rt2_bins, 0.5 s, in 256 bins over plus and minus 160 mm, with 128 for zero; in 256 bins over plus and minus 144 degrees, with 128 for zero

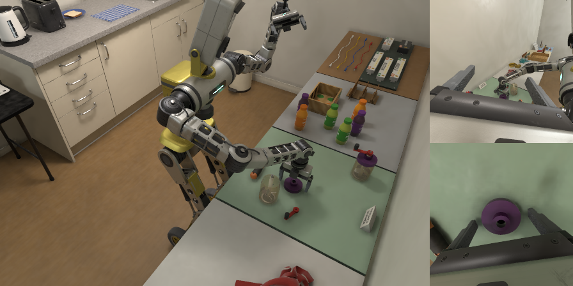R 487 35 22, 0 0 -100, 100 1 0, 110. L 244 348 539, 60 -80 -7, -78 -56 -28, 110. Base. Camera 701 -888 1079, -41 61 -68, 83 56 0

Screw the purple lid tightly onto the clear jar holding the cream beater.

0 128 128 124 128 128 128 91 128 128 128 128 128 128 0 128 128 128
